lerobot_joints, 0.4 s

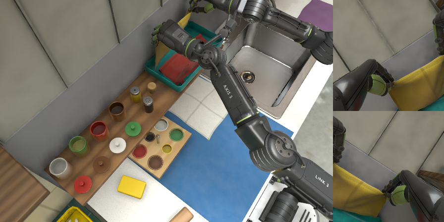R joints 101 4 -70 31 40 -36 40, 821 -82 409, 68 11 -73, 73 0 68, 0, tips 14 38 124, 25 45 124, 5 48 126, -12 47 121, -28 49 109. L joints 108 8 -97 34 57 -31 50, 820 100 413, 68 -9 -72, -73 0 -69, 0, tips 16 -35 124, 22 -48 125, 4 -47 125, -12 -47 122, -28 -49 109. Torso joints 476. Base. Camera 428 584 1038, 29 -38 -88, -79 -61 0
{"right_j1.pos": 100.6, "right_j2.pos": 4.5, "right_j3.pos": -69.8, "right_j4.pos": 31.4, "right_j5.pos": 39.9, "right_j6.pos": -36.3, "right_j7.pos": 39.9, "right_grip.pos": 0, "right_thumb_x.pos": 13.8, "right_thumb_y.pos": 37.6, "right_thumb_z.pos": 124.2, "right_index_x.pos": 25.1, "right_index_y.pos": 45.1, "right_index_z.pos": 124.0, "right_middle_x.pos": 5.3, "right_middle_y.pos": 48.5, "right_middle_z.pos": 125.9, "right_ring_x.pos": -12.5, "right_ring_y.pos": 46.6, "right_ring_z.pos": 121.2, "right_little_x.pos": -27.9, "right_little_y.pos": 49.1, "right_little_z.pos": 109.4, "left_j1.pos": 108.3, "left_j2.pos": 7.8, "left_j3.pos": -97.4, "left_j4.pos": 34.0, "left_j5.pos": 57.4, "left_j6.pos": -31.0, "left_j7.pos": 50.0, "left_grip.pos": 0, "left_thumb_x.pos": 15.9, "left_thumb_y.pos": -34.9, "left_thumb_z.pos": 124.2, "left_index_x.pos": 21.6, "left_index_y.pos": -48.4, "left_index_z.pos": 125.0, "left_middle_x.pos": 4.5, "left_middle_y.pos": -47.2, "left_middle_z.pos": 124.8, "left_ring_x.pos": -12.5, "left_ring_y.pos": -46.5, "left_ring_z.pos": 122.0, "left_little_x.pos": -27.7, "left_little_y.pos": -48.9, "left_little_z.pos": 109.3, "t1.pos": 476.4, "forward.pos": 0.0, "left.pos": 0.0, "turn_left.pos": 0.0}

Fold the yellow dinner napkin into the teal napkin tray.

{"right_j1.pos": 99.8, "right_j2.pos": -0.1, "right_j3.pos": -69.5, "right_j4.pos": 21.1, "right_j5.pos": 39.7, "right_j6.pos": -28.0, "right_j7.pos": 37.2, "right_grip.pos": 0, "right_thumb_x.pos": 17.6, "right_thumb_y.pos": 63.6, "right_thumb_z.pos": 113.0, "right_index_x.pos": 19.0, "right_index_y.pos": 35.0, "right_index_z.pos": 118.8, "right_middle_x.pos": 4.8, "right_middle_y.pos": 40.0, "right_middle_z.pos": 121.2, "right_ring_x.pos": -12.5, "right_ring_y.pos": 46.6, "right_ring_z.pos": 121.2, "right_little_x.pos": -27.8, "right_little_y.pos": 49.6, "right_little_z.pos": 109.4, "left_j1.pos": 105.2, "left_j2.pos": 4.1, "left_j3.pos": -97.1, "left_j4.pos": 25.8, "left_j5.pos": 56.4, "left_j6.pos": -24.9, "left_j7.pos": 48.6, "left_grip.pos": 0, "left_thumb_x.pos": 18.3, "left_thumb_y.pos": -60.7, "left_thumb_z.pos": 113.4, "left_index_x.pos": 19.1, "left_index_y.pos": -33.4, "left_index_z.pos": 117.7, "left_middle_x.pos": 4.8, "left_middle_y.pos": -41.1, "left_middle_z.pos": 121.6, "left_ring_x.pos": -12.5, "left_ring_y.pos": -46.5, "left_ring_z.pos": 122.0, "left_little_x.pos": -27.7, "left_little_y.pos": -49.4, "left_little_z.pos": 109.3, "t1.pos": 476.4, "forward.pos": -0.1, "left.pos": 0.0, "turn_left.pos": 0.0}
